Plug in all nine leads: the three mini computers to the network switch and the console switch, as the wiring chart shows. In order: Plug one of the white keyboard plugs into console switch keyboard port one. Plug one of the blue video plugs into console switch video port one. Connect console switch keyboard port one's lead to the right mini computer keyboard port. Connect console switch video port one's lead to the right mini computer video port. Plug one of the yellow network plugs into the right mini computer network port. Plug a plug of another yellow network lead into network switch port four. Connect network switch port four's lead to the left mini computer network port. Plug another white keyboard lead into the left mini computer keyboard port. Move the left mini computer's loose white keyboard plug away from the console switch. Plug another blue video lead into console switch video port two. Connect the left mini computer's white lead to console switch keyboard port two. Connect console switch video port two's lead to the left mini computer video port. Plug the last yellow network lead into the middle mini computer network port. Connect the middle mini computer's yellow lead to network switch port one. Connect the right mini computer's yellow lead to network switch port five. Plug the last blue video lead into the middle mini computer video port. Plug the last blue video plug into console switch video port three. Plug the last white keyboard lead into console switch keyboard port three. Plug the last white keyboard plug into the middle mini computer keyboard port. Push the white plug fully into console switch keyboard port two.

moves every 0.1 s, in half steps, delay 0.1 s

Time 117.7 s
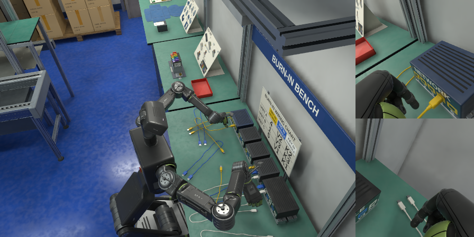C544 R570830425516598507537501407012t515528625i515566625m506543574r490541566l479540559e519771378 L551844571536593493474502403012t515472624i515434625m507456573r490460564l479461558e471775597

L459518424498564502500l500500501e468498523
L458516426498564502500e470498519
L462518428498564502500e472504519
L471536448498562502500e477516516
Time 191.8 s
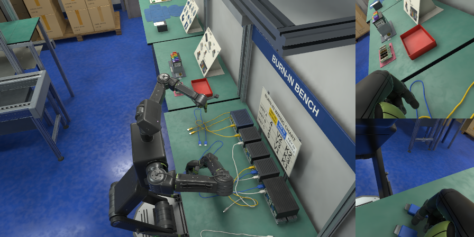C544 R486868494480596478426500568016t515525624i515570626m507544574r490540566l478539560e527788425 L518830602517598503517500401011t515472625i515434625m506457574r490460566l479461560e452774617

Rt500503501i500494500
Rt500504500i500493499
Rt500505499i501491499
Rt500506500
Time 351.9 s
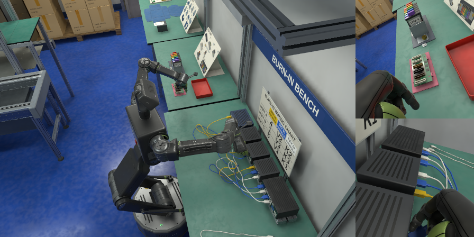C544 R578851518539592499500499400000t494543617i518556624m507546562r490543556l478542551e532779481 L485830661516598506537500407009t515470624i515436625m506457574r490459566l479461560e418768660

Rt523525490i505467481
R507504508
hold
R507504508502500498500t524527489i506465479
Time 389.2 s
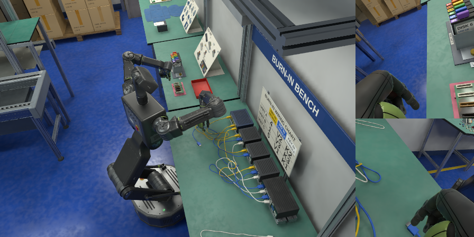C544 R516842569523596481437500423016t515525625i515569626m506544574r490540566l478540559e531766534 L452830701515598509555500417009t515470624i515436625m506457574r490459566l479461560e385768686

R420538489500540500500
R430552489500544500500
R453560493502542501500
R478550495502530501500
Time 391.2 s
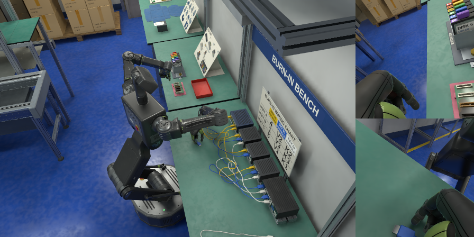C544 R503866562514596474412500453019t515523625i515571626m506544574r490540566l478540559e534780530 L452830701515598509555500417009t515470624i515436625m506457574r490459566l479461560e385768686

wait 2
R501500498t500507500i500494500
R502502496
Rt500507500i500494500
Rt500506500i500494500
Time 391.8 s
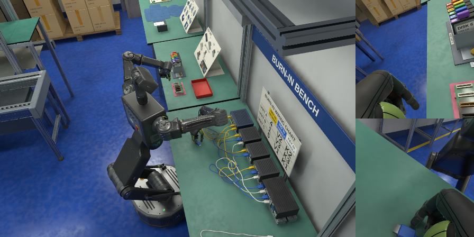C544 R503867562514596474412500453013t515528625i515567626m506544574r490540566l478540559e534781530 L452830701515598509555500417009t515470624i515436625m506457574r490459566l479461560e385768686

R499500497t500505500i500494500
Rt500505500i500493500
Ri500498500
Rt500506498i501493498
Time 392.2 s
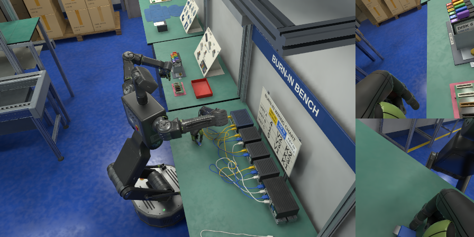C544 R503867561514596474412500453004t515533625i515561626m506544574r490540566l478540559e534781530 L452830701515598509555500417009t515470624i515436625m506457574r490459566l479461560e385768686

Rt501508497i502491497m500500497r500500498l501500498
Rt501510497i502490497r500500497
Rt500508498i501491498m500500497l501500497
Rt500507498i501492497m500500497r500500497
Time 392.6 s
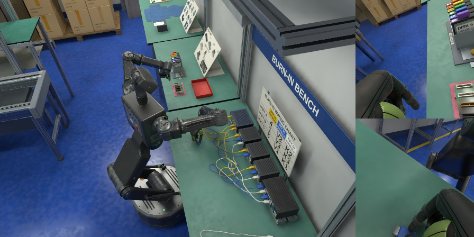C544 R503867562514596474412500453000t516538624i516556625m506544571r490540563l479540557e534781530 L452830701515598509555500417009t515470624i515436625m506457574r490459566l479461560e385768686

Rt500508498i501491497m500500497r500500497l500500498
Rt500509497i501490496m500500497r500500497l500500498
R501500498
R501494498t500504498i501495498m500499500r500501500
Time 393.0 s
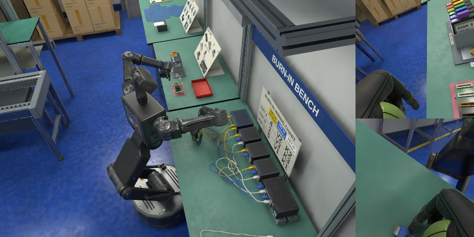C544 R503867561514596474412500453000t516538624i516556625m507544568r490540561l479540555e534781530 L452830701515598509555500417009t515470624i515436625m506457574r490459566l479461560e385768686

R500484500t500493500i500506500m500500502r500500503l500500502
R497470503t499486500i499513500m500501504r500500504e498478499
R495460507t500485501i499515501m500501504r500499503e497472503
R488462517t500490501r500500502l500500502
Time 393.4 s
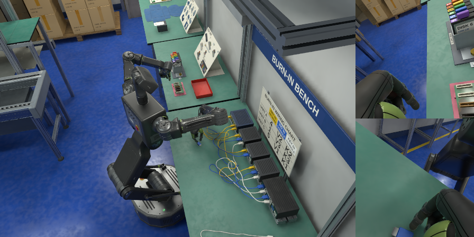C544 R503861563514596474412500453014t515527624i516567625m507544572r490540564l479540557e534777530 L452830701515598509555500417009t515470624i515436625m506457574r490459566l479461560e385768686

R484470526500502500500i499504500m500500502r500500502
R486480522t500499500l500500502
R492488514m500499501
R495494507
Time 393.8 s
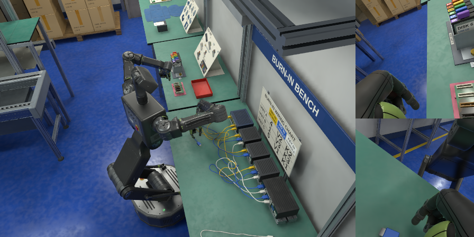C544 R500857567514596474411500454019t515523624i515571625m507544574r490540566l478540559e533775533 L452830701515598509555500417009t515470624i515436625m506457574r490459566l479461560e385768686

Rl500499501
hold
hold
R502504490500498500500
R505514483
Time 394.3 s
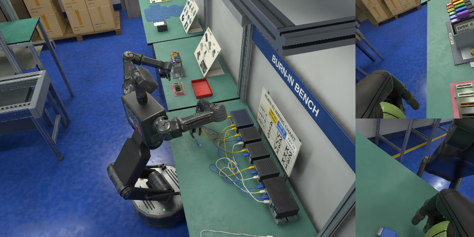C544 R500857568514596474411500453019t515523624i515571625m507544574r490540566l478539560e533775534 L452830701515598509555500417009t515470624i515436625m506457574r490459566l479461560e385768686

R508528473500496500500
R511536465500494500500
R508534473500494500500
R503526484
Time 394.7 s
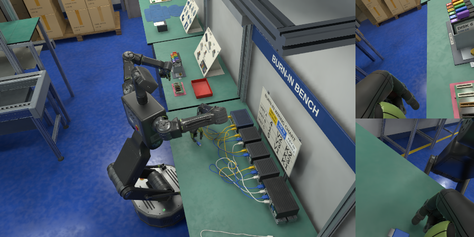C544 R502864562514596475413500450019t515523624i515571625m507544574r490540566l478539560e534779531 L452830701515598509555500417009t515470624i515436625m506457574r490459566l479461560e385768686

R501522494
R501518498
R499512497
R499506497
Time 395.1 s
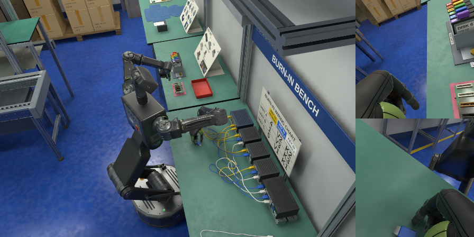C544 R502868561515596474413500450019t515523624i515571625m507544574r490540566l478539560e534781532 L452830701515598509555500417009t515470624i515436625m506457574r490459566l479461560e385768686

hold
R501500498
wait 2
R499500497t499504500i500495500
hold
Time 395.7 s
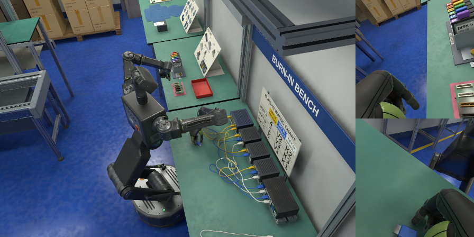C544 R502869561515596475413500450019t515524624i515571625m507544574r490540566l478539560e534781532 L452830701515598509555500417009t515470624i515436625m506457574r490459566l479461560e385768686

Ri500495500
R499502497t500505500i501495500
Rt500505500i501495500
Rt500505500i501495500
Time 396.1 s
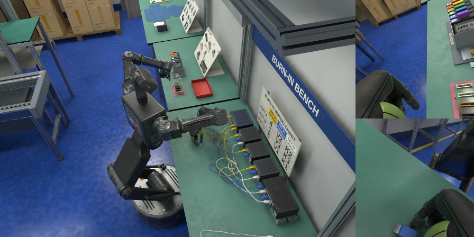C544 R503868562515596475413500450013t516526625i516563625m507543574r490540566l478539560e534781532 L452830701515598509555500417009t515470624i515436625m506457574r490459566l479461560e385768686

Rt499507499i500495500
Rt499507499i500495500
Rt499508499i500495500
Rt500506499i501496499
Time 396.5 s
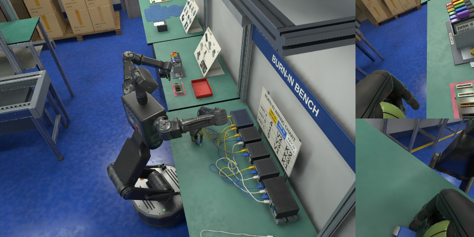C544 R503868562515596475413500450009t516527625i516560626m507543574r490540566l478539560e534781532 L452830701515598509555500417009t515470624i515436625m506457574r490459566l479461560e385768686

Rt500511497i501492497m500500498r500501498l501501498
Rt500517495i502487495m500500497r500500497
Ri502487495m500500497l501501497
Rt501518495i503486495m500500497r500500497
Rm500500497r500500497l500500498
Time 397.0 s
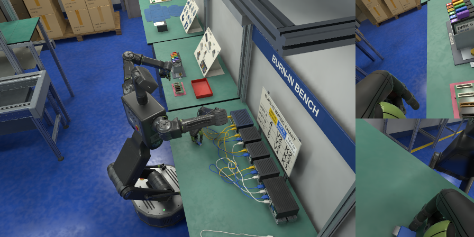C544 R503869562515596475413500450007t516529625i516558625m507544571r491540563l479540557e534781532 L452830701515598509555500417009t515470624i515436625m506457574r490459566l479461560e385768686

Ri502486495m500500497l500500498
R497500497t501520494i502483494m500500497r500500497l500500498
R497494497t502525492i503479491m500500497l500501498
R497486501t502525491i504478490m500500497r499501497l500501498
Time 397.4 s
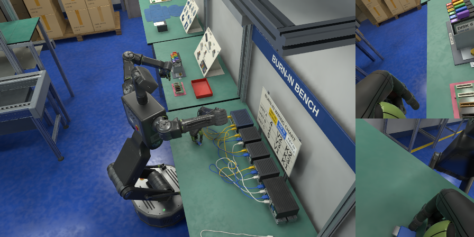C544 R503869562515596475413500450007t516529625i516559626m507544568r491540560l479540555e534781532 L452830701515598509555500417009t515470624i515436625m506457574r490459566l479461560e385768686

R491476516t501517495i501483494m500500497l500501498
R478472534t502511497i500489496l500501498
R467476555500502500500m500501498r500501499l500501498
R462482571
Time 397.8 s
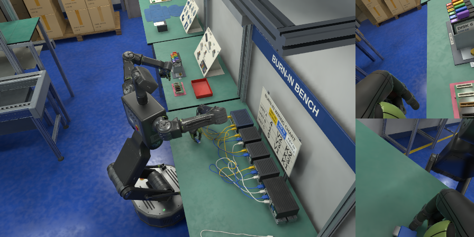C544 R499864567515596475413500450007t515530625i516559626m507544564r490541557l478541552e532780538 L452830701515598509555500417009t515470624i515436625m506457574r490459566l479461560e385768686

R464482578r500501499
R469478580502498501500 L499498497
R480470581504496502500e476512555
R489464580504494502500r500502499e473514556
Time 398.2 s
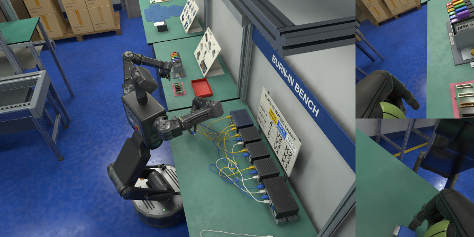C544 R492859585514596475414500450008t516529625i516559626m507545563r490542556l478542551e527781552 L452830701515598509555500417009t515470624i515436625m506457574r490459566l479461560e385768686

R499456576504492502500t501513497i501487496
R508448571504490502500t501512497i501488496
R517440560504490502500
R523428547503490499500t501514496i502486495e471458531
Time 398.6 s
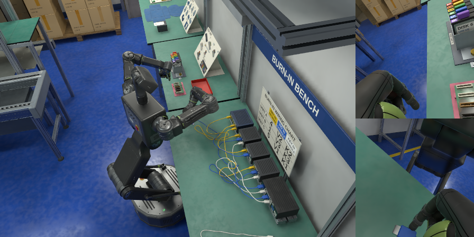C544 R493849602514596478417499444008t516529625i516559626m507545563r490543556l478542551e521779562 L452830701515598509555500417009t515470624i515436625m506457574r490459566l479461560e385768686

R532422532503492499500t501512497i502488496
R535418520500492500500
R536420512500492500500t501513496
R533426510501492498500t501516496i502485495
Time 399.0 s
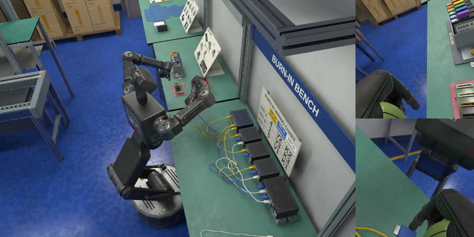C544 R499835608515597479420499440008t516529625i516559626m507545563r490543556l478542551e518772565 L451830701515598509555500417009t515470624i515436625m506457574r490459566l479461560e385768686

R525446507t502518495i503483494
R516464503500498500500t502520494i504481492
R507482499t501517495i503482493
Rt501511497i501488496
